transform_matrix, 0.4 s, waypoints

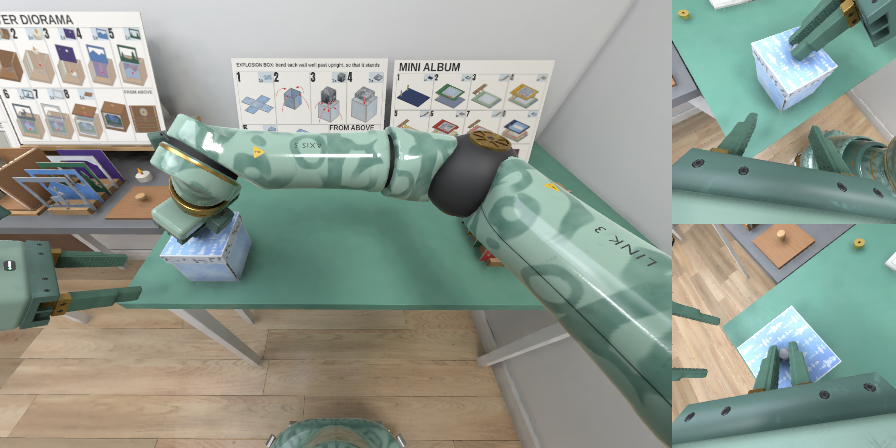R 455 246 957, 26 52 -82, 89 -46 0, 15. L 364 337 942, 47 -47 -74, -71 -71 0, 72. Base. Head 0 49. Camera 191 0 1262, 66 0 -75, 0 -100 0
right matrix: 0.372 0.890 0.263 0.455 0.725 -0.455 0.516 0.246 0.579 -0.001 -0.815 0.957; gripper: 0.015
left matrix: 0.524 -0.708 0.474 0.364 -0.529 -0.706 -0.471 0.337 0.668 -0.004 -0.744 0.942; gripper: 0.072
base: 0.000 0.000 0.000
head: -0.002 0.849

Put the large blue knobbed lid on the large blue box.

right matrix: 0.374 0.890 0.262 0.456 0.731 -0.456 0.508 0.246 0.571 0.002 -0.821 0.958; gripper: 0.026
left matrix: 0.524 -0.708 0.474 0.365 -0.529 -0.706 -0.471 0.338 0.668 -0.004 -0.744 0.942
head: -0.005 0.849
